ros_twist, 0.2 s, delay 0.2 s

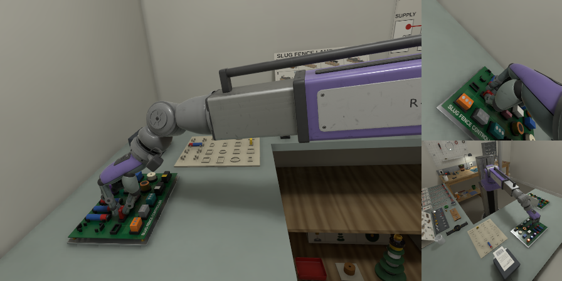R 764 84 47, 10 4 -99, 92 38 11, 3, tips 15 39 122, 23 59 122, 6 56 123, -8 28 64, -17 31 57. Base. Camera 380 432 376, 37 -85 -38, -93 -36 -10

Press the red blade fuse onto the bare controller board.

twist: {linear: {x: -0.002, y: -0.001, z: 0.006}, angular: {x: 0.00, y: 0.00, z: 0.00}}
gripper: {position: 0.000}
thumb: {thumb_x: 0.000, thumb_y: 0.000, thumb_z: 0.000}
index: {index_x: 0.000, index_y: 0.000, index_z: 0.000}
middle: {middle_x: 0.000, middle_y: 0.000, middle_z: 0.000}
ring: {ring_x: 0.000, ring_y: 0.000, ring_z: 0.000}
little: {little_x: 0.000, little_y: 0.000, little_z: 0.000}
cmd_vel: {linear: {x: 0.000, y: 0.000}, angular: {z: 0.00}}
